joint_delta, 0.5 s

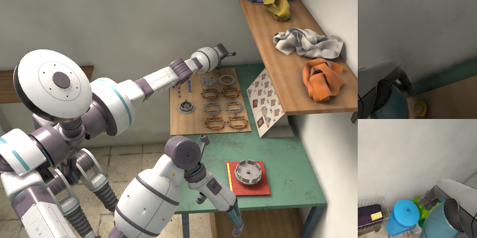R joints 108 14 -58 105 52 -114 70, 687 100 458, 0 0 -100, 100 0 0, 119, tips 21 -14 152, 30 130 154, 6 130 155. L joints -1 70 80 10 -1 -61 68, -117 1179 24, -1 0 -100, 85 -52 0, 26, tips 24 -26 133, 25 -90 135, 9 -54 93. Torso joints 474. Base. Camera 959 -336 1351, -50 52 -69, 75 66 -4

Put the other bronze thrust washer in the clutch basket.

R500500500499500501499500t500500500 L417411507672613490394501t500500500i500500500m500500500 B500500500
